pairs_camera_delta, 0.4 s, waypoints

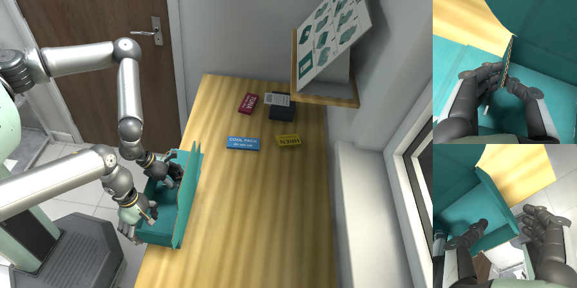R -222 255 957, 13 69 71, -61 62 -49, 62, tips 0 -40 145, 23 40 147, 0 39 146, -23 39 147. L -134 145 1143, 63 55 54, 7 66 -75, 0, tips 0 1 142, 23 -10 145, 0 -15 146, -23 -19 146. Base. Camera 1810, 1 -65 -76

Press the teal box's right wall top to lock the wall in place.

R: position x=+17 y=+3 z=+0 rotation rx=+4.4 ry=+24.5 rz=+34.6 grip=+2 thumb thumb_x=+0 thumb_y=-2 thumb_z=+0 index index_x=+0 index_y=+1 index_z=+0 middle middle_x=+0 middle_y=+0 middle_z=+0 ring ring_x=+0 ring_y=+1 ring_z=+0 | L: position x=+1 y=+1 z=+1 rotation rx=-0.2 ry=-0.1 rz=+0.0 thumb thumb_x=+0 thumb_y=-18 thumb_z=-12 index index_x=+0 index_y=+11 index_z=-5 middle middle_x=+0 middle_y=+13 middle_z=-6 ring ring_x=+0 ring_y=+8 ring_z=-2 | base forward=+0 left=+0 turn_left=+0.0
